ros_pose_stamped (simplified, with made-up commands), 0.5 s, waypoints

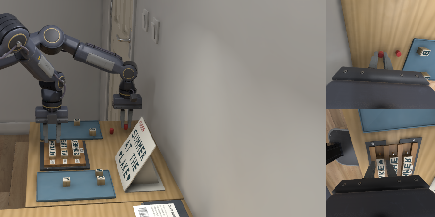R 390 143 44, 0 0 -100, 98 17 0, 31. L 653 329 39, 0 0 -100, -98 -17 0, 15. Base. Camera 644 -1494 796, 8 93 -35, 100 -6 8
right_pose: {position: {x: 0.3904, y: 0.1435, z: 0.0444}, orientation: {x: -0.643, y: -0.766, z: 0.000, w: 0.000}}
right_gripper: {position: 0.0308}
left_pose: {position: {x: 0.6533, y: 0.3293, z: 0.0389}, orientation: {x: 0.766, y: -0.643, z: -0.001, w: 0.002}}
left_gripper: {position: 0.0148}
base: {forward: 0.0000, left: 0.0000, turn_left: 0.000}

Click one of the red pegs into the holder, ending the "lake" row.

right_pose: {position: {x: 0.4067, y: 0.0504, z: 0.0672}, orientation: {x: -0.643, y: -0.766, z: 0.001, w: 0.000}}
right_gripper: {position: 0.0698}
left_pose: {position: {x: 0.5557, y: 0.2707, z: 0.0694}, orientation: {x: 0.766, y: -0.643, z: -0.001, w: 0.002}}
left_gripper: {position: 0.0000}
base: {forward: 0.0001, left: 0.0000, turn_left: 0.000}
